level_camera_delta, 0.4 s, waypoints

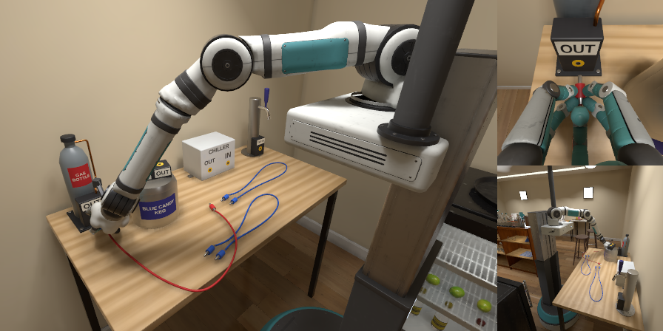R -420 559 671, -51 71 49, 82 57 3, 19, tips 0 -20 147, 19 -6 147, 7 9 145, 12 -17 93, -9 -3 144. Base. Camera 606, 2 45 89, 100 -5 0

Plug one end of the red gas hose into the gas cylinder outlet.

R485501509497504497485t500500500i500500500m492492493r500500501l510505493 B500500500
